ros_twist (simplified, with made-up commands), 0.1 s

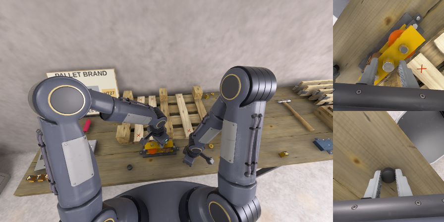R 290 -163 796, 0 0 -100, -79 62 0, 26. L 370 0 885, 0 0 -100, 79 62 0, 39. Base. Camera 50 -8 1521, 65 -7 -76, -10 -99 0

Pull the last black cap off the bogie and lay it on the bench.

right_twist: {linear: {x: 0.000, y: 0.000, z: 0.000}, angular: {x: 0.00, y: 0.00, z: 0.00}}
right_gripper: {position: 0.046}
left_twist: {linear: {x: 0.000, y: 0.000, z: 0.000}, angular: {x: 0.00, y: 0.00, z: 0.00}}
left_gripper: {position: 0.000}
cmd_vel: {linear: {x: 0.000, y: 0.000}, angular: {z: 0.00}}
